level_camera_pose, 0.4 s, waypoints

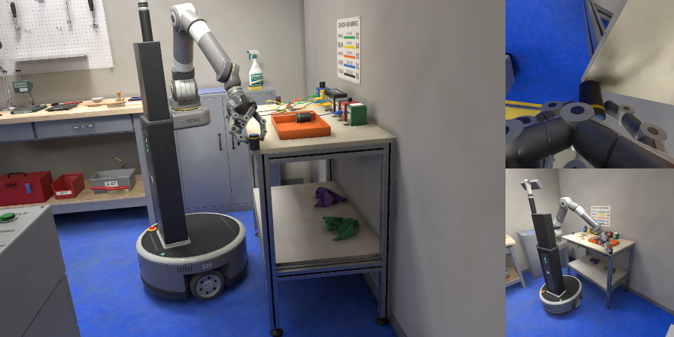R -27 367 1561, 29 85 -44, 91 -10 41, 36, tips 0 -28 169, 30 -49 55, 0 31 179, -30 -50 52. Base. Camera 1274, -2 30 95, 100 8 0
R493592640529585456591490541036t500500500i500500500m500500500r500500500 B500500500

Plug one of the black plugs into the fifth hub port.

R493592640529585456591490541016t500515495i500539471m500486499r500543472
